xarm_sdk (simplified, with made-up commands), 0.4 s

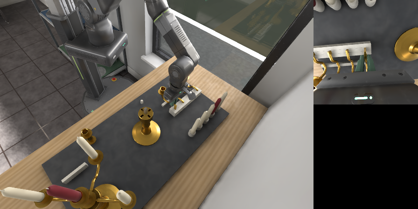R 597 -266 81, 0 0 -100, -45 -89 0, 8. Camera 649 -738 742, -16 54 -83, 94 33 4
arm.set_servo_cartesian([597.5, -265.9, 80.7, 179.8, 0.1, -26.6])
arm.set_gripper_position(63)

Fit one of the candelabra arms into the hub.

arm.set_servo_cartesian([586.6, -275.7, 161.2, 179.8, 0.1, -14.1])
arm.set_gripper_position(0)
